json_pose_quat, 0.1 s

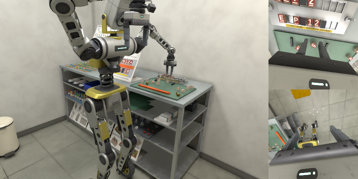R 365 -173 1267, 0 0 -100, 0 -100 0, 110. L 93 656 941, 0 0 -100, 100 -8 0, 37. Base. Camera 839 -754 1326, -60 73 -34, 76 64 2
{"right": {"position": [0.365, -0.173, 1.267], "rotation": [0.000, -1.000, 0.000, 0.000], "gripper": 0.110}, "left": {"position": [0.093, 0.656, 0.941], "rotation": [0.001, -0.735, -0.678, -0.001], "gripper": 0.037}, "base": [0.000, 0.000, 0.000]}

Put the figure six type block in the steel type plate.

{"left": {"position": [0.098, 0.631, 0.933], "rotation": [-0.001, -0.837, -0.547, 0.000]}}
